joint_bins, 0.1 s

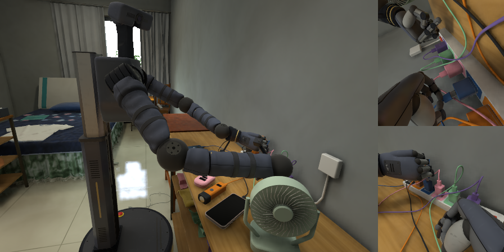R joints 36 44 -24 58 99 -71 -26, 577 -337 39, -23 57 -79, 92 38 1, 0, tips 21 44 80, 17 48 125, 6 43 75, -10 40 66, -21 35 61. L joints 63 -9 -92 54 -24 -35 20, 688 -195 108, 96 12 -27, -13 99 -4, 0, tips 15 -39 107, 19 -52 109, 7 -45 63, -10 -43 56, -22 -41 51. Torso joints 680. Base. Camera 181 -942 442, 17 95 -28, 99 -17 3

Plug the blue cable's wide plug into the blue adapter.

128 128 128 128 128 128 128 0 128 128 128 128 128 128 128 128 128 128 128 128 128 128 128 129 129 128 130 130 127 127 0 128 128 128 128 128 128 128 128 128 128 128 128 128 128 128 128 128 128 128
